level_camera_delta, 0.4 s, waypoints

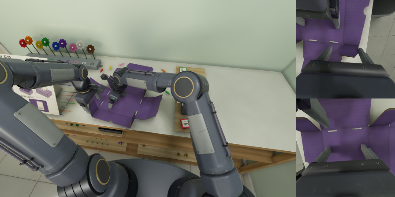R -195 626 463, -37 92 12, 30 0 96, 100. L -289 588 401, -1 100 -1, -30 -1 -96, 86. Base. Camera 1403, 0 80 60, 100 0 0

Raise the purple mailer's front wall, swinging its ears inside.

R501513499499500499500 L506487518501500500499 B500500500
